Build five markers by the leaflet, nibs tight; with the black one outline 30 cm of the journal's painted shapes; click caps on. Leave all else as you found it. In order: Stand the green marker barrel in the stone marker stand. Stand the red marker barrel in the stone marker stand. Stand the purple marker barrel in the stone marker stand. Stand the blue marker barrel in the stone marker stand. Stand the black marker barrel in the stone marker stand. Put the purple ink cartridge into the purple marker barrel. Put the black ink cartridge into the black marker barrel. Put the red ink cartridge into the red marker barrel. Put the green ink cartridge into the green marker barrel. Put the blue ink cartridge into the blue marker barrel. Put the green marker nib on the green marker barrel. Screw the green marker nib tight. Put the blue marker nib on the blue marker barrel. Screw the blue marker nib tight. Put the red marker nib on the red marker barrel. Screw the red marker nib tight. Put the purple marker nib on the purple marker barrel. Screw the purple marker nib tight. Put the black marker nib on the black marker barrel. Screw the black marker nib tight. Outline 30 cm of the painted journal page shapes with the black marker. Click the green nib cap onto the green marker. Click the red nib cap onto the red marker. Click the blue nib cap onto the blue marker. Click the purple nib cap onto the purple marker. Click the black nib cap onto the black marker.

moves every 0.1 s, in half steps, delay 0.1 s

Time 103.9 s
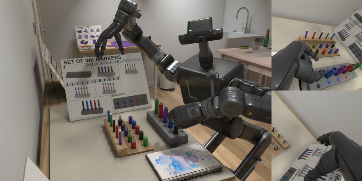C520 R471555516500600500419500441096t515488623i521606624m504606625r487607622l472604602e494542602 L535599449477558578595495531015t515474624i515431625m506457574r490460566l478461560e646589407

L501484503
hold
hold
hold
R503492504e493504496 L503494504
R506476506499500502500e475510487 L504478505499500502500e499498502
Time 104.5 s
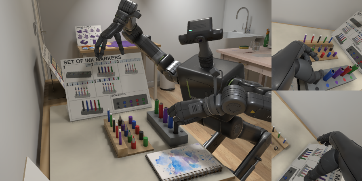C520 R471556516500600500419500441096t515488623i521606624m504606625r487607622l472604602e494542602 L535596450475557578595500531015t515474624i515431625m506457574r490460566l478461560e647589407

R508456507e466504479 L506456506e496492503
R508444507e469492474 L504444505499500502500e493484505
R504444505e477484471 L503444504e488482505
R498452499e481486472 L500452500e484490505
R493466496e485488473 L496464498e483496506
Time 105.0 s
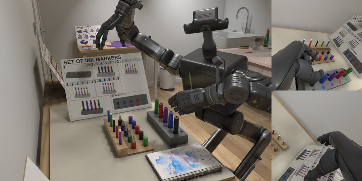C520 R473545517499600499419499441096t515488623i521606624m504606625r487607622l472604602e488541597 L536585450474557578595501531015t515474624i515431625m506457574r490460566l478461560e646586408

R491484495501500498500e486498479 L495482497501500498500e483510506
R495498497e488508484 L496496498e486518504
Re492510489 Le492516502
L501498503
hold
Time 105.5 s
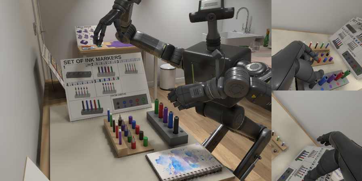C520 R471541516500600500419500441096t515488623i521606624m504606625r487607622l472604602e485541592 L535582449474557578595500531015t515474624i515431625m506457574r490460566l478461560e642588410

hold
R499498518e506494517 L497488501496500498500t500498500i500502500
R494498531e512492536 L491480500495504497500t500496499i500503499
R490496552e519490554 L476480498489508496500t501486497i501513497m500499498r500500498l501499498
R488496568e517504564 L463488496481512497500t501500500i499500500m500499501r499500500l501500500
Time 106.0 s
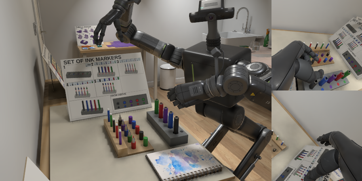C520 R471541519500600500419500441096t515488623i521606624m504606625r487607622l472604602e486541596 L535580449476559577595500530013t515473624i515433625m506457574r490460566l478461560e640588409

R482498586e515518568 L449498493475516495500t501491498i501508498m500500499r500500499l501500499
R480498594 L441504491472518494500t499506502i499495502m500500502r500500501l500500501
R483498589 L435510489469518494500m500500501
R487498573 L435512489468518496500
R492496552 L438516489468520496500
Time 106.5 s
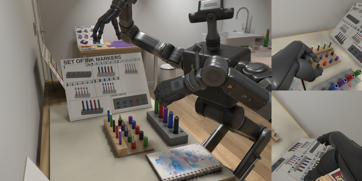C520 R466541539500600500419500441096t515488623i521606624m504606625r487607622l472604602e489545612 L522581446489574566599500517008t515469624i515436625m506457574r490460566l479461559e618587407

R497496535 L438518489467520498500
R499496518 L438520489467520498500
L438522489466520500500
L440524490467520502500
L441524491469520503500
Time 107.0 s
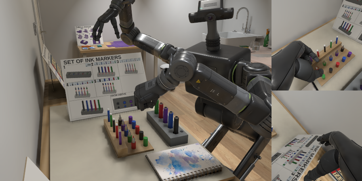C520 R465541547500600500419500441096t515488623i521606624m504606625r487607622l472604602e491547617 L506587443501590543600499499011t515471625i515434626m506456574r490460566l479461559e597582411

L444526490468518505500
L444528490468518505500e451482523
L448532492468520505500
L452530492469518506500
L463530493476516507500
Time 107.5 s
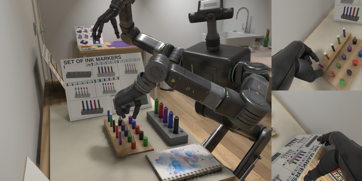C520 R465541547500600500419500441096t515488623i521606624m504606625r487607622l472604602e491547617 L491595439504599516598499481011t515471625i515434626m506456574r490460566l479461559e583578417

L473528494480512507500
L486524497485508506500
L494520499491506504500
L500512500
hold
